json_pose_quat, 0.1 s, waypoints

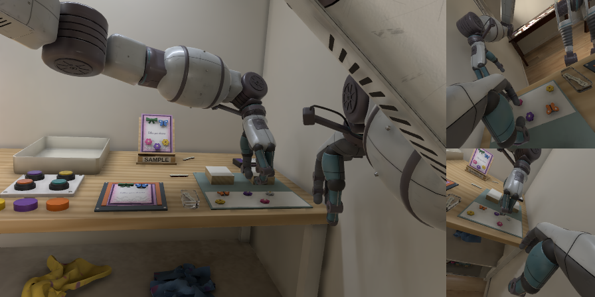R 536 -425 52, 1 0 -100, 99 12 1, 79, tips 22 8 153, 30 108 154, 6 108 154. L 685 -261 36, -1 -2 -100, 83 56 -2, 17, tips 24 -32 133, 25 -85 135, 8 -54 92. Base. Camera -132 -341 279, 96 20 -20, 21 -97 7
{"right": {"position": [0.536, -0.425, 0.052], "rotation": [0.004, 0.662, 0.750, 0.003], "gripper": 0.079, "thumb": [0.022, 0.008, 0.153], "index": [0.030, 0.108, 0.154], "middle": [0.006, 0.108, 0.154]}, "left": {"position": [0.685, -0.261, 0.036], "rotation": [0.002, -0.470, -0.883, 0.011], "gripper": 0.017, "thumb": [0.024, -0.032, 0.133], "index": [0.025, -0.085, 0.135], "middle": [0.008, -0.054, 0.092]}, "base": [0.000, 0.000, 0.000]}

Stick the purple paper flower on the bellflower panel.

{"right": {"position": [0.535, -0.425, 0.052], "rotation": [0.005, 0.664, 0.748, 0.002], "gripper": 0.080, "index": [0.030, 0.109, 0.155], "middle": [0.006, 0.108, 0.155]}, "left": {"position": [0.681, -0.252, -0.003], "rotation": [0.004, -0.472, -0.882, 0.011], "thumb": [0.024, -0.033, 0.133], "index": [0.025, -0.085, 0.136]}}
